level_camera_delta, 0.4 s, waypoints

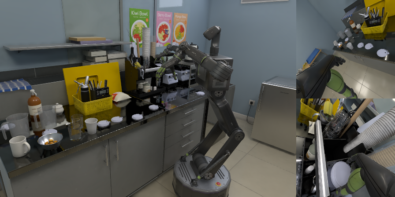R 127 404 2308, -8 99 12, -100 -8 -2, 57, tips 14 -3 124, 15 94 126, 6 45 66, -10 42 59, -22 40 53. L 125 317 1289, 0 100 0, 99 0 12, 96, tips 15 12 123, 21 -106 124, 4 -106 125, -13 -107 122, -28 -104 102. Base. Camera 707, 1 33 94, 100 -2 0

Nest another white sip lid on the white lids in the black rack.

R499558502499500499485t502507501i499493501m500500500r500500500l500500501 L500500500 B500500500
